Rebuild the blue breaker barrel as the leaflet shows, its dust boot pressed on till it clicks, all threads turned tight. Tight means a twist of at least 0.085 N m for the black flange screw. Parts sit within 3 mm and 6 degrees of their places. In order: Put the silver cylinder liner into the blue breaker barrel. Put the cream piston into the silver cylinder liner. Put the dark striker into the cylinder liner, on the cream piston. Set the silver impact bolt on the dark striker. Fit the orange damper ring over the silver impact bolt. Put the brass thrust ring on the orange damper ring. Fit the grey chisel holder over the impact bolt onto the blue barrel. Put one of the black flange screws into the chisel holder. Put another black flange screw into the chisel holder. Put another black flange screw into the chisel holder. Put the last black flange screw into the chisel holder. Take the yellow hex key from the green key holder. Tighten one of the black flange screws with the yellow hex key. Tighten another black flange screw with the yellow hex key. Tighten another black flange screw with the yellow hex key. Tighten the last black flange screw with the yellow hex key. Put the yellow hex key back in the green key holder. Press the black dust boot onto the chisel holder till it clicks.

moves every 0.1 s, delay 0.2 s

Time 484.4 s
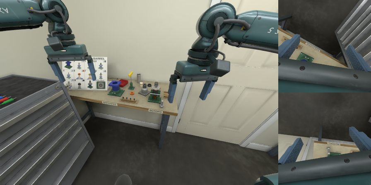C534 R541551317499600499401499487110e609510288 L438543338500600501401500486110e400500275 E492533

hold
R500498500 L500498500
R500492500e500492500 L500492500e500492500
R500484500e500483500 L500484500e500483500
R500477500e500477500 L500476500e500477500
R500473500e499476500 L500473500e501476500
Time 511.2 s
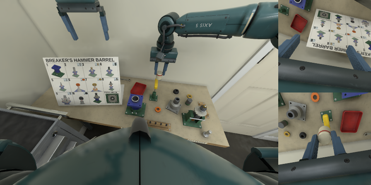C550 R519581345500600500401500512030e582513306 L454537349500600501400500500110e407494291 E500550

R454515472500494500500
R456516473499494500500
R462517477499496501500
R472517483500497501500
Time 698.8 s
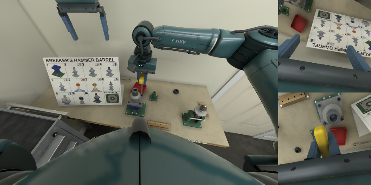C550 R503582336500600500414500551017e574530312 L454537349500600501400500500110e407495291 E500550

R500502501500557500500
R500502501500557500500e501495499
R500502501501557500500
R500502501501556500500
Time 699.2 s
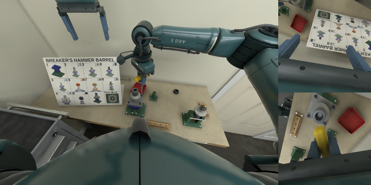C550 R503582336499600500469500595017e574529312 L454537349500600501400500500110e407495291 E500550

R501502502500557500500
R501502502500557500500
R501502501500557500500
R501502501501557500500
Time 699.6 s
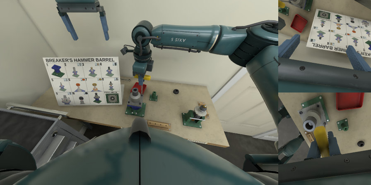C550 R503582336500600500548500588017e574527312 L454537349500600501400500500110e407495291 E500550

R502502501501557500500e500493499
R502502500500556500500
R502502500500556500500
R502502500500556500500
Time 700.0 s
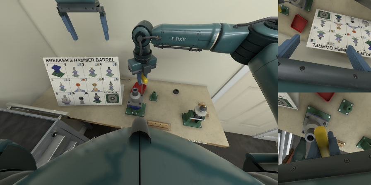C550 R503582337500600501599500515017e574525312 L454537349500600501400500500110e407495291 E500550

R502502500500557500500
R502502499500557500500
R501502499500557500500e498492499
R501502499500556500500
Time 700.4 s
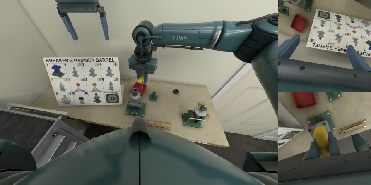C550 R504582337500600500578500438017e574524311 L454537349500600501400500500110e407495291 E500550

R501502499500556500500
R501501499500552500500
R501498499500534500500
R500494500500510499500
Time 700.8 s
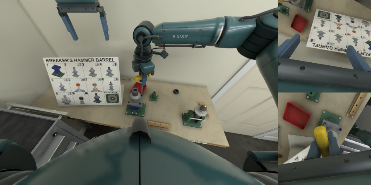C550 R504582336500600500520500402017e574521311 L454537349500600501400500500110e407495291 E500550

R500493500500480499500
R500496501500457499500
R500500501500445500500
R499500501500443500500
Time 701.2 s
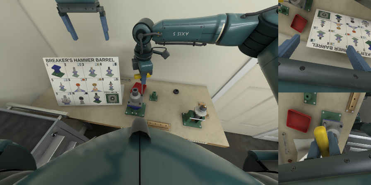C550 R504581336501600500539500408017e574520311 L454537349500600501400500500110e407495291 E500550

R499500501500444499500
R499500501499444499500
R498500501499443499500
R498500500500444500500
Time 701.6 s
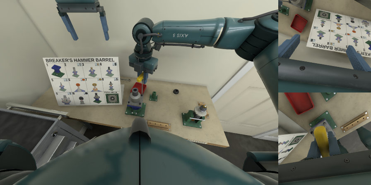C550 R504581337501600500597499475017e574523311 L454537349500600501400500500110e407495291 E500550

R499500499500444500500
R499500499500444500500
R499500500499443499500
R499500500499443499500
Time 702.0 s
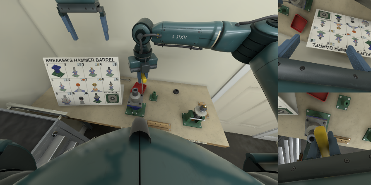C550 R503581336500600501585499553017e574526311 L454537349500600501400500500110e407495291 E500550

R499500499500443500500
R499500499500444500500
R500500499500444499500
R499500499499443499500
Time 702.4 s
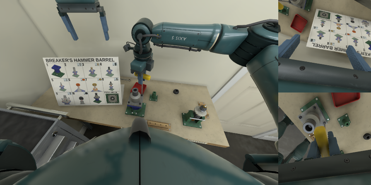C550 R503581336500600501520499598017e574528312 L454537349500600501400500500110e407495291 E500550

R500500498499443500500
R500500498499444500500
R501500499500444499500
R501500499500443499500
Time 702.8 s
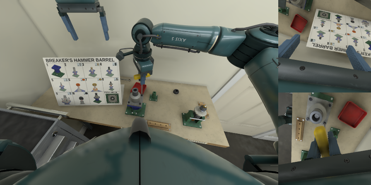C550 R503581336499600500451500587017e574529312 L454537349500600501400500500110e407495291 E500550

R501500499499443500500
R501500499499443500500
R501500500500444499500e500500500
R501499500500444499500
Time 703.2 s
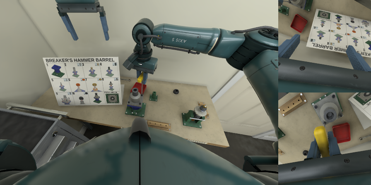C550 R503581335500600499401500513017e574531312 L454537349500600501400500500110e407495291 E500550

R501499500500444499500
R501500500499447500500
R501500501500466500500
R500500501500487500500
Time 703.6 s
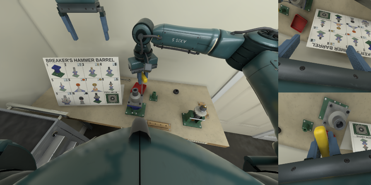C550 R504581335500600500416500447017e574532312 L454537349500600501400500500110e407495291 E500550

R500500500
hold
hold
R500504499
R500508499500503500500
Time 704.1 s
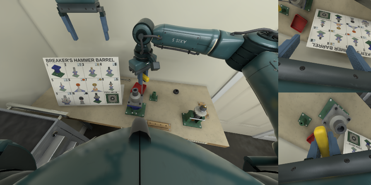C550 R504581336500600500422500437017e574532312 L454537349500600501400500500110e407495291 E500550

R500507499500522500500
R499503499500543500500
R499502500500555501500
R499502500500557501500e499496500
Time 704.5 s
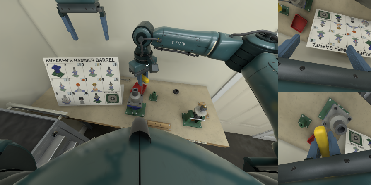C550 R504583335500600500407500463017e574533312 L454537349500600501400500500110e407495291 E500550

R499502500500557501500
R499502500500557500500
R499502501500557500500
R499502501500557500500
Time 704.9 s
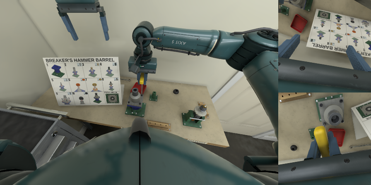C550 R503583335500600500406499533017e574531312 L454537349500600501400500500110e407495291 E500550

R500502501500557501500
R500502501500557501500
R500502501500558500500e498495500
R500502501500557500500
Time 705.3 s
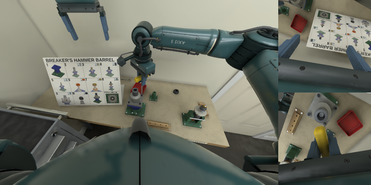C550 R503583336499600500469499595017e574530312 L454537349500600501400500500110e407495291 E500550

R501502501500557500500
R501502501500557500500
R501502501500557500500
R501502501500557500500
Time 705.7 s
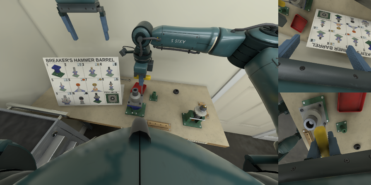C550 R503583336499600501538499592017e574529312 L454537349500600501400500500110e407495291 E500550

R502502500500558500500e500493499
R502502500500557500500
R502502500500557500500
R502502500500557500500
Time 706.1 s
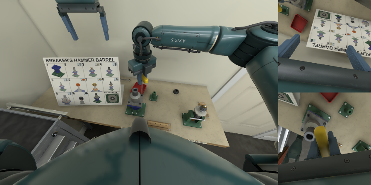C550 R503583337500600501594500535017e574526312 L454537349500600501400500500110e407495291 E500550

R502502499500557500500
R502502499500557500500
R502502499499558500500
R501502499499558500500
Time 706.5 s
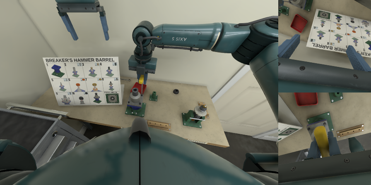C550 R504583337500600501590500456017e574525311 L454537349500600501400500500110e407495291 E500550

R501502499500558500500
R501502498500554500500e499492499
R501502499500535500500
R501502499500515500500
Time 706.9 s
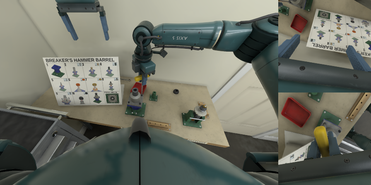C550 R504583336500600500530500405017e574523311 L454537349500600501400500500110e407494291 E500550

hold
hold
R500494500499499500500
R500487500499493499500
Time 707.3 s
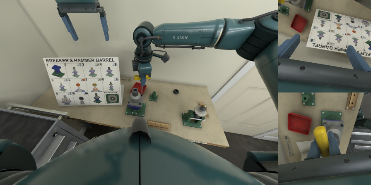C550 R504583336500600500511500401017e574522311 L454537349500600501400500500110e407495291 E500550

R500483500500475499500
R500488499500456500500
R501496499500446500500
R502500498500444500500
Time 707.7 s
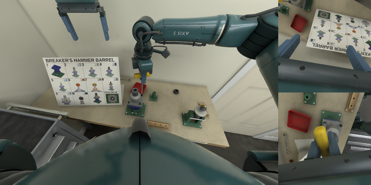C550 R504578336501600500535500406017e574521311 L454537349500600501400500500110e407495291 E500550

R502500496500444499500
R501500494500444499500
R501500494499445499500
R501500492499444500500
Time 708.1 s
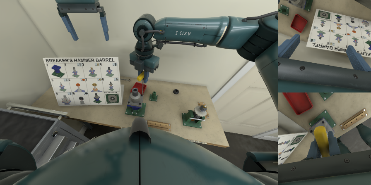C550 R505578335501600501592500460017e575523311 L454537349500600501400500500110e407495291 E500550

R500500491499444500500
R500500490500444500500
R499500489500444500500
R498500489500444500500
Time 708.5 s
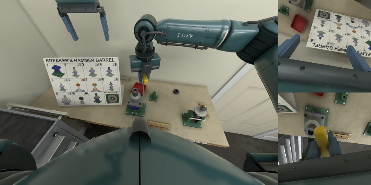C550 R505578331500600500588500548017e577526311 L454537349500600501400500500110e407495291 E500550

R498500489499444499500
R497500489499444499500
R496500490499444500500
R495500490500445500500
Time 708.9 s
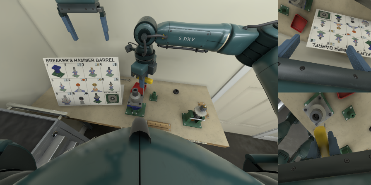C550 R504578326500600500526500597017e577528311 L454537349500600501400500500110e407495291 E500550

R495500491500445500500
R495499492500444500500
R496500493499444500500
R496500493500443499500
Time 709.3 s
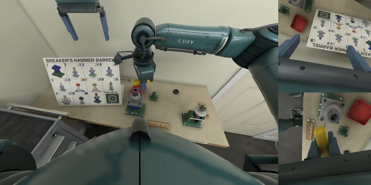C550 R502578322500600500449500586017e576530311 L454537349500600501400500500110e407495291 E500550

R497500495500444499500
R497500497500444500500
R499500498499444500500
R500500498499444500500
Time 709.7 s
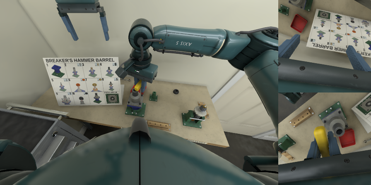C550 R501578320500600500402500521017e575531312 L454537349500600501400500500110e407495291 E500550

R500500499500444499500
R501500501500444499500
R501500501500444500500
R501500501500448500500
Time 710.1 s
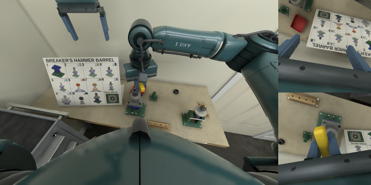C550 R501578320500600499412500452017e574533312 L454537349500600501400500500110e407495291 E500550

R501500501500467500500
R500501500500487500500
hold
hold
